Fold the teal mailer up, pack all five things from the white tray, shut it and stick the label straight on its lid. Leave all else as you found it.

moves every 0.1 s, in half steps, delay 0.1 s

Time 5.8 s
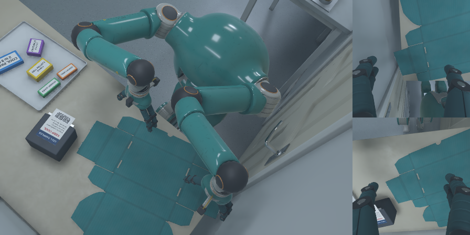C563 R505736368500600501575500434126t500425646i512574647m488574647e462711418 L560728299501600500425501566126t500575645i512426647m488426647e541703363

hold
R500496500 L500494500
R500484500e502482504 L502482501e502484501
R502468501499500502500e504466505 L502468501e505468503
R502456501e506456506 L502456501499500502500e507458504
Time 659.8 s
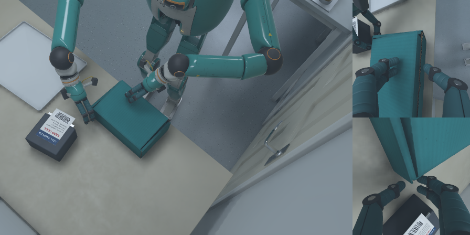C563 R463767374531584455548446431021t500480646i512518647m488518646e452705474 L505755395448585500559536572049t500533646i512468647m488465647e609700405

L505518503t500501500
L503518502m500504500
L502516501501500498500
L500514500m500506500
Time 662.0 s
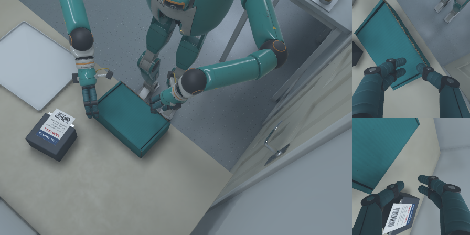C563 R471745369518563424504423437026t500478646i512521647m488521646e443681481 L528743374474596509596524516020t500519645i512482646m488482647e609691405

R511500493490518489500e502504497 L523498474494520491500
R511508493492518490500e489540503 L522500476494520491500
R506498490491516492500 L528494470492526490500
L544496454488538486500
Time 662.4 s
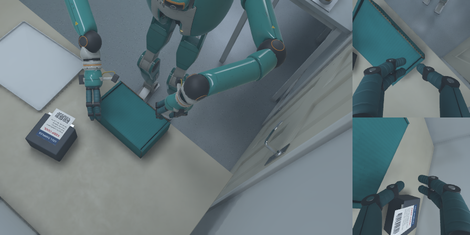C563 R474745367512556418491419443026t500478646i512521647m488521646e442687481 L534742368482598508598518497020t500519645i512482646m488482647e606690404

L558496444484546483500e490482501
L561496441483550482500
L550496449486542484500
L526500473493522489500
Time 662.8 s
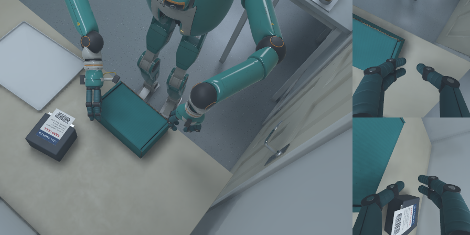C563 R474745367512556418490418443026t500478646i512521647m488521646e442687481 L547741356496600502593504463020t500519645i512482646m488482647e605687405

hold
R500498500 L500500500498502499500
hold
hold
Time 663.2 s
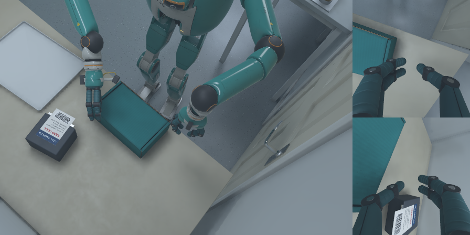C563 R474745367512556418490418443026t500478646i512521647m488521646e442687481 L548741355498600500591502460020t500519645i512482646m488482647e604687405

B499501497
B497507486
B495515469
B493522453
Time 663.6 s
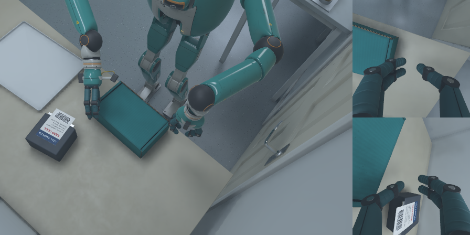C563 R469745370508556417487418444026t500478646i512521647m488521646e444687485 L543741355498600500590501456020t500519645i512482646m488482647e602687402

B491527442
B490529439
B491528443
B493522453
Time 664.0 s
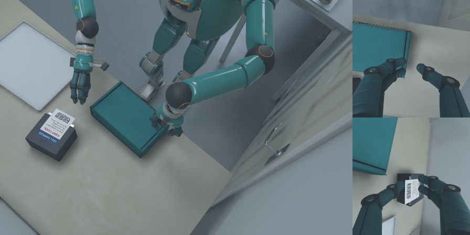C563 R457745384493556417478418447026t500478646i512521647m488521646e451687502 L526741356498600501580502440020t500519645i512482646m488482647e592687392

B495515467
B498506486
hold
hold
